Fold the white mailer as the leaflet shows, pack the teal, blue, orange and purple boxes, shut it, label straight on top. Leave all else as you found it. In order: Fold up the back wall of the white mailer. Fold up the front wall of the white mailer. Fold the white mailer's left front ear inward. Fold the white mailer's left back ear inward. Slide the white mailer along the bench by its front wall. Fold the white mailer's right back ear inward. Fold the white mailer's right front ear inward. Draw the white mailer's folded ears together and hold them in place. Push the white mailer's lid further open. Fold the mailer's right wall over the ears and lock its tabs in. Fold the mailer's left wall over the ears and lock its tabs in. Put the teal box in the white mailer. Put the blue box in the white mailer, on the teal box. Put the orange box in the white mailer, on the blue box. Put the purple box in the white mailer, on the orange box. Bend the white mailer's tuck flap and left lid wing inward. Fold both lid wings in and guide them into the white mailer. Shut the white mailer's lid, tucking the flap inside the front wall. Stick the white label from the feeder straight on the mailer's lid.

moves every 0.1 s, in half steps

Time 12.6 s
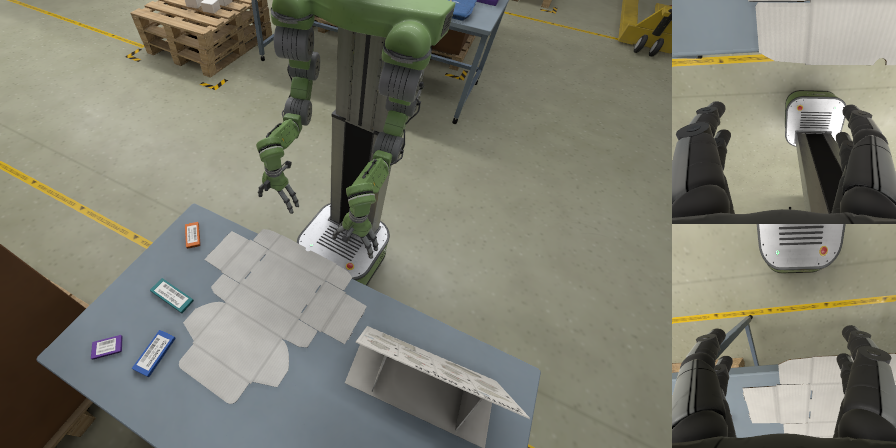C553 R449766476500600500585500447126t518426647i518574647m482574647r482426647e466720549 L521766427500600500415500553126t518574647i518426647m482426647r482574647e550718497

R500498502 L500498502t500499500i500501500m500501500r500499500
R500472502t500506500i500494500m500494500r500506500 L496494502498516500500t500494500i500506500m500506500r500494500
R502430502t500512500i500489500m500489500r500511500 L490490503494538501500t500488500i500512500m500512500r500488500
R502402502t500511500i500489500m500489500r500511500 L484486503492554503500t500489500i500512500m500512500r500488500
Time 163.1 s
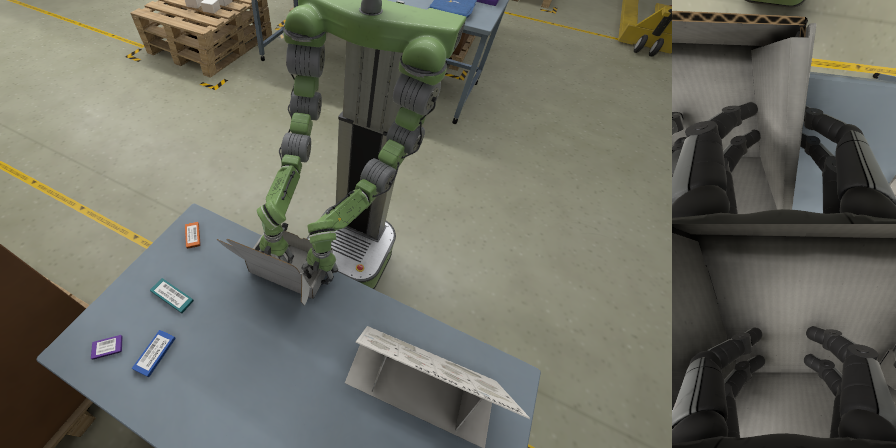C553 R450786416495599487593500464049t518468647i518533647m482532646r482468647e468722499 L492784403498600496592500461039t518518647i518463647m482464647r482517647e539723467

Rt500496501 L502498498t500477490i500533491m500534489r500471485
L502498498t500469482i500547480m500548478r500459471
Ri500507502 L500496498t500471482i500538482m500540480r500460470
L496492500500500500500t500475484i500528486m500530485r500463473
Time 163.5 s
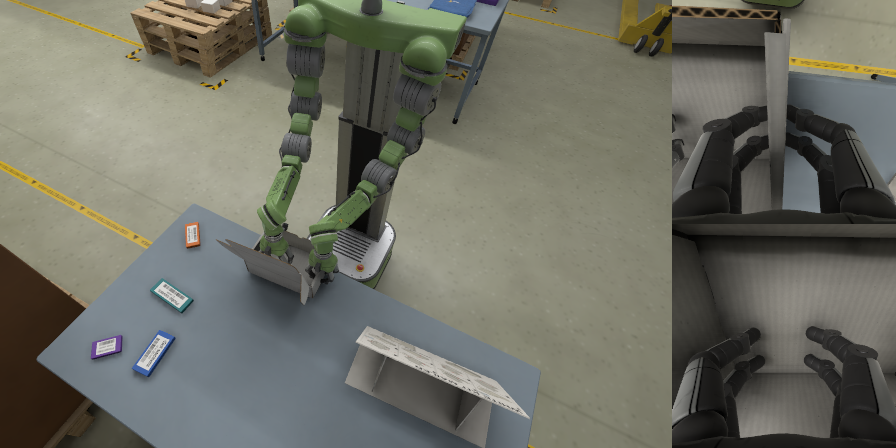C553 R450786415495599487593500464050t518466647i518532646m482532646r482468647e468722499 L493784403499600497592500461002t518505642i518487641m482487641r482505642e540723467

Rt500498500 Lt500476486i500524488m500526487r500465475
Rt500499500i500507503 Lm500527487
Li500525488
Rt500498501i500506503 Lt500476485i500526487
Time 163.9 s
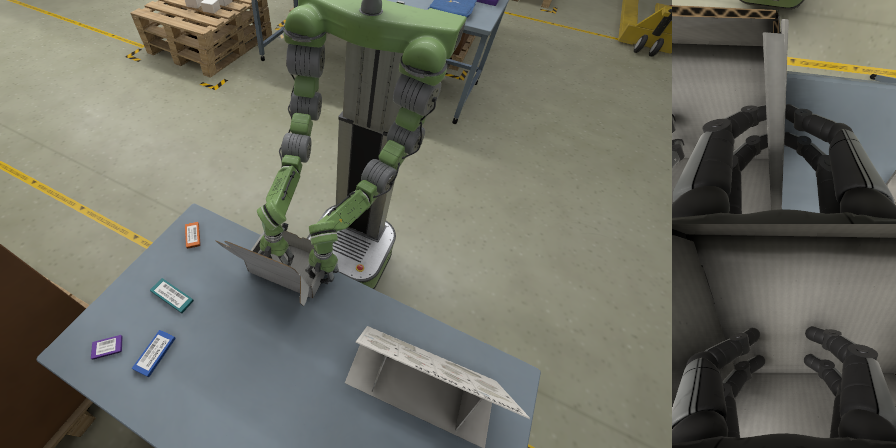C553 R450786415495599487593500464050t518466647i518532646m482532646r482468647e468722499 L493784403499600497592499461003t518504643i518485642m482485642r482504643e540723467

Rt500504500i500496500m500494499r500506499
Rt500509498i500489498m500488497r500512497 Lr500467476
Rt500513497i500483496m500484496r500516496 Lt500482490i500519492m500521491r500473483
Rt500511498i500485498m500490498r500510498 L490494501t500486492i500513495m500515494r500478487
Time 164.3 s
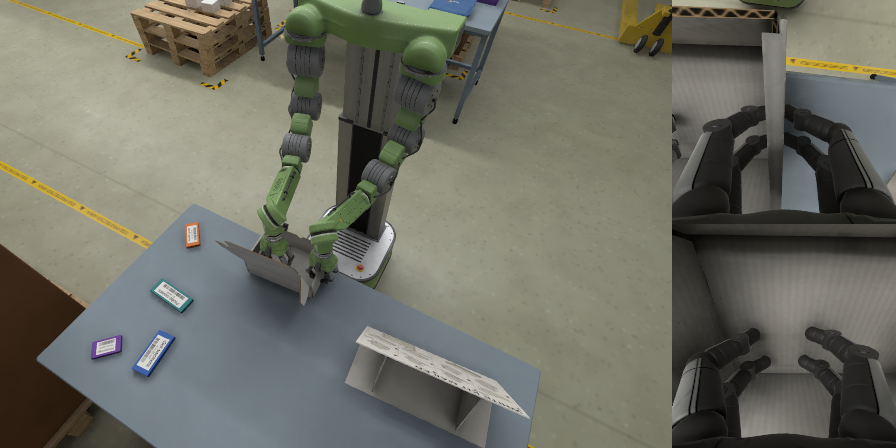C553 R451786415495599487593500464046t518468646i518530645m482522644r482478644e468722499 L493784403499600497592499461003t518504643i518485643m482485643r482504643e540723467

Rt500508499i500491499m500499500r500501500 L490498501t500489494i500509497m500511497r500482490
R503528510t500503501i500502502m500506502r500494502 L490500501t500491495i500506498m500508498r500485491
Rt500501501i500506502m500508502r500492502 L490504501t500492496i500503499m500506499r500487493
R503530508t500500502i500508503m500507502r500493502 L488508503t500492496i500502499m500505498r500488493
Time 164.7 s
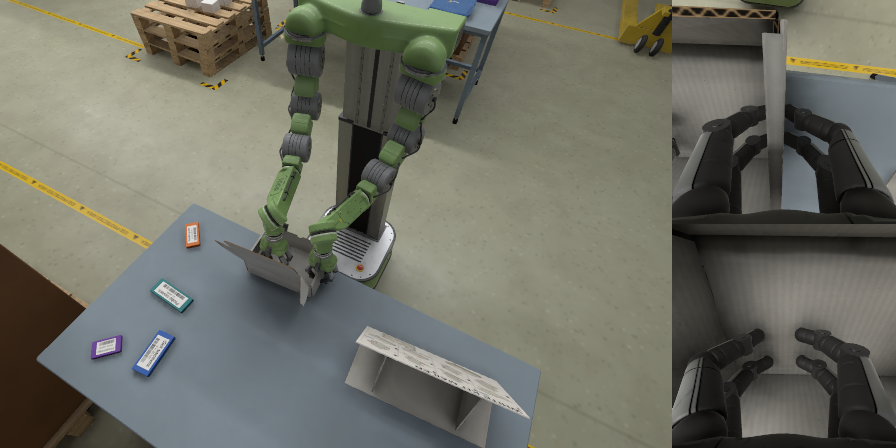C553 R450786416494599488593502464033t518471645i518520643m482522644r482479645e468722499 L493784403499600496592499461005t518504644i518484643m482484643r482504644e540723466

Rt500499502m500505501r500494501 L488512503500500502500t500493497i500502500m500504499r500488494
R503532508i500509503m500504501 L486516503i500501500m500503499
R503532508r500497500 L486516503502500502500t500494497r500489495
Rt501499501i500510502m500503500r500498500 Li500504499m500505499r500490496
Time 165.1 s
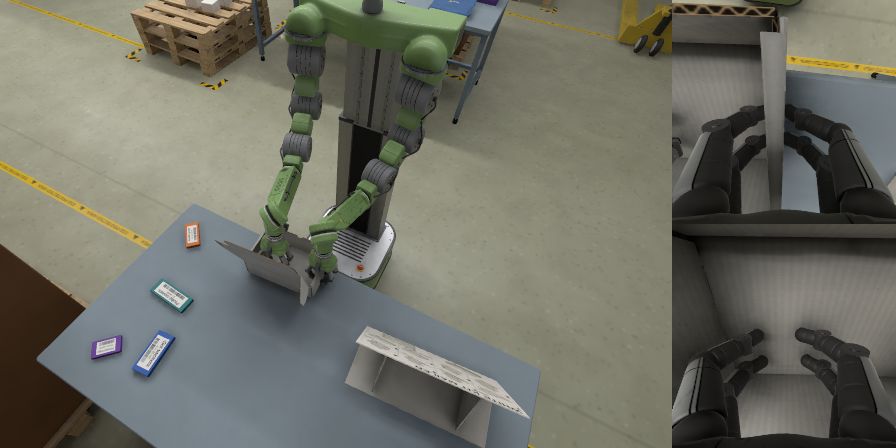C553 R450786416493599488593502464034t518471645i518520644m482528646r482472646e468722499 L493785403499600496592499461006t519505644i518483643m482484643r482504643e540723466

Rt501499501i500510503m500502500r500498500 Lt500495498
hold
Ri500510503 Lm500505498
R501528508t501498501m500501500r500499500 L488508503t500490495i500507497m500509496r500485492
R501524508t501497501i500512503m500503500r500497500 L488504503i500508497m500510496r500484492
